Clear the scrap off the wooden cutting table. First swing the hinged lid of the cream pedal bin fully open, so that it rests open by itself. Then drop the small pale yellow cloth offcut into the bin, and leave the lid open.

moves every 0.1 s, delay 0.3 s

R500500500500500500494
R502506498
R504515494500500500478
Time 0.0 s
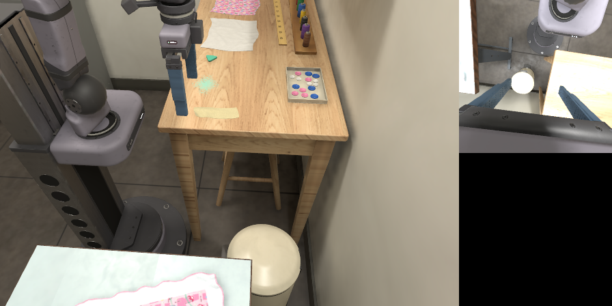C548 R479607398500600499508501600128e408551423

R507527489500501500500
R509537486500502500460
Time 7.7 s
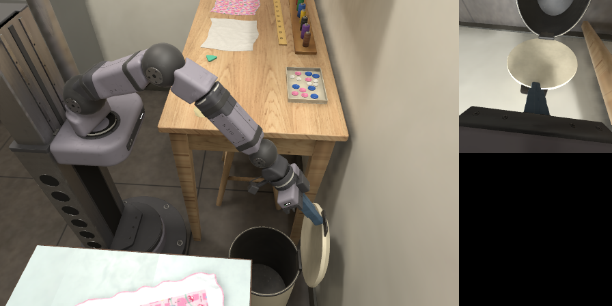C548 R565692364559577478519514597000e467589401

R465460515497489513500
R465460518497485515500
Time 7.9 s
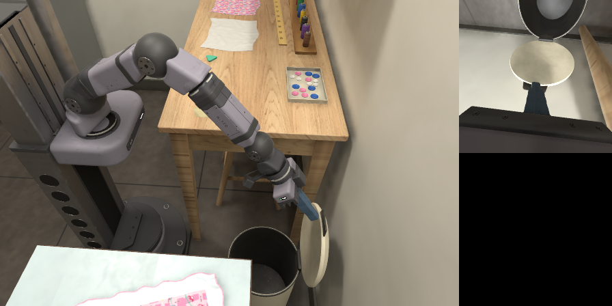C548 R562688365558579478519513597000e464583402

R465461521496481516511
R465462523496478516500
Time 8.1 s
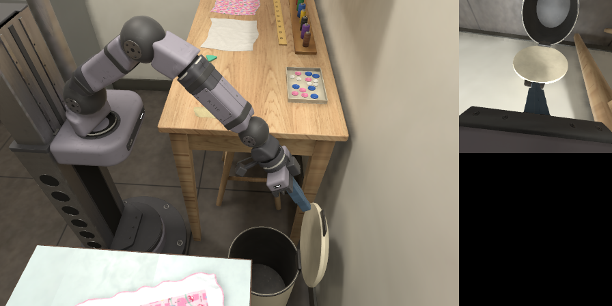C548 R553677368552583480513515598000e458575404

R466464524497477516522
R467467526497475515500
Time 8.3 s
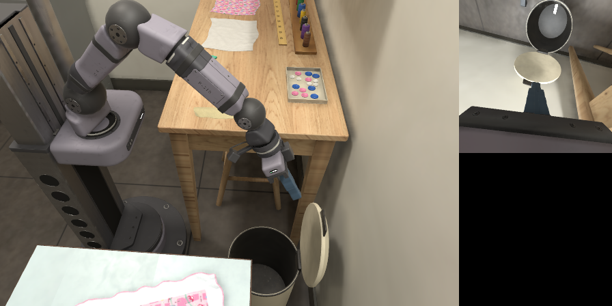C548 R547671370547587482505518598000e452568407

R468469527497474515512
R468472529498474514500
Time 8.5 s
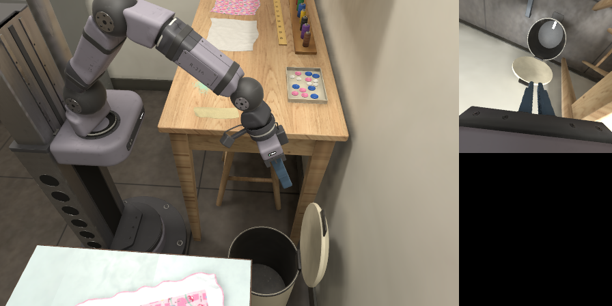C548 R538660376537592487483520596011e446564409

R469474531499473513513
R468477533500473512500
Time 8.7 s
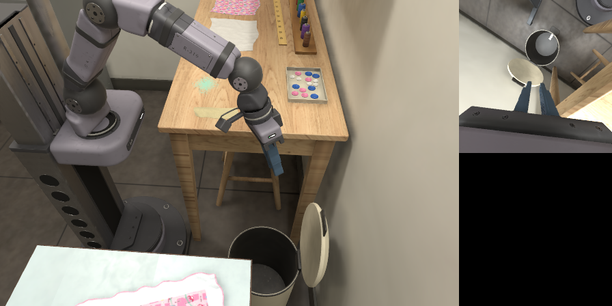C548 R533655380531595490470520593022e442561412

R468479536500473511512
R468483541501473510500
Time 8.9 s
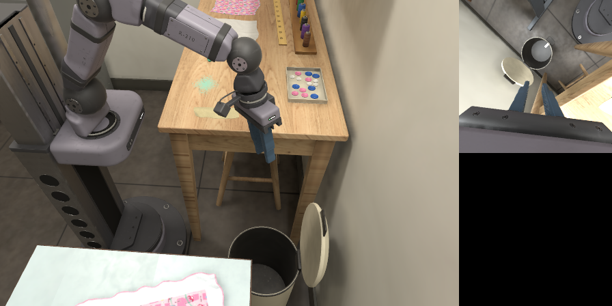C548 R524647388520598494446517582034e439559414

R467487544501473509510
R468491546500475506500
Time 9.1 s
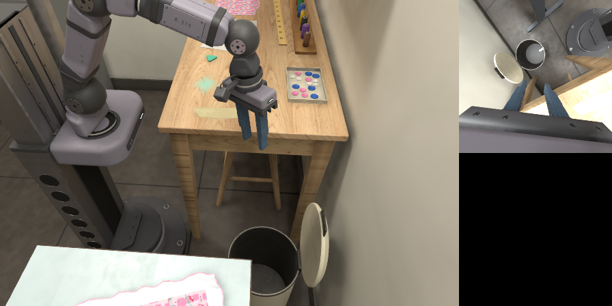C548 R518641395513599497429511570047e436557416

R470495546500477503500
R473498545501480501500
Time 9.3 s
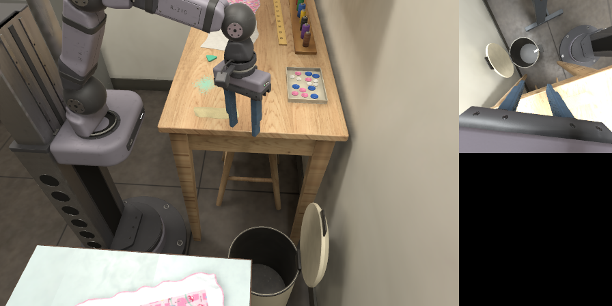C548 R511637404506600499416506554059e433556419

R477500542501484501500
R482500532501489501500
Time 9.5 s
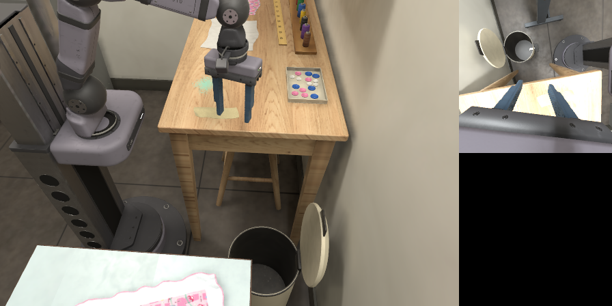C548 R504635414501600499407501537069e428554422

R488500522501493501500
R494500511
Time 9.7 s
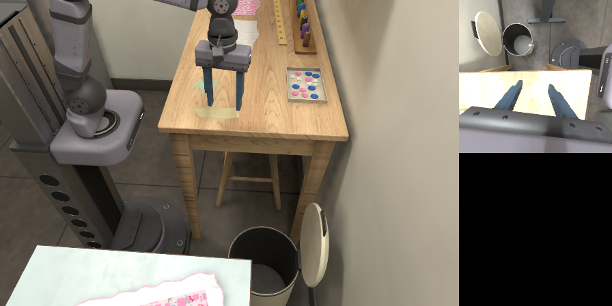C548 R499635424501600499402501522069e423553424

R498500504
hold
